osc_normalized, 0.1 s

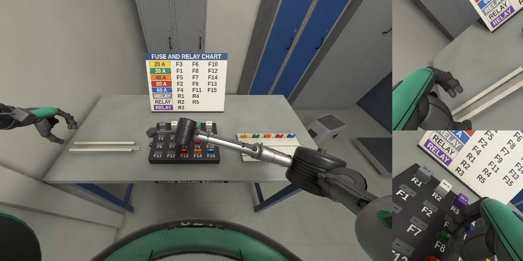R 438 44 75, 5 -1 -100, 100 1 5, 10, tips 15 35 124, 25 59 125, 7 59 125, -10 43 56, -22 42 51. L 385 448 184, 0 0 -100, -100 1 0, 47, tips 15 -15 124, 24 -78 126, 7 -78 125, -10 -40 66, -22 -39 60. Base. Head 0 49. Camera 90 1 555, 64 0 -77, 0 -100 0

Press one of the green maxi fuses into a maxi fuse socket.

[0.000, -0.105, 0.026, 0.000, 0.000, 0.000, 0.61, 0.000, 0.000, 0.000, 0.000, 0.000, 0.000, 0.000, 0.000, 0.000, 0.000, -0.004, 0.016, 0.000, -0.001, 0.010, 0.000, 0.000, 0.000, 0.000, 0.000, 0.000, 0.01, 0.000, 0.000, 0.000, 0.000, 0.000, 0.000, 0.000, 0.000, 0.000, 0.000, 0.000, 0.000, 0.000, 0.000, 0.000, 0.000, 0.000, 0.000, 0.000, 0.000]
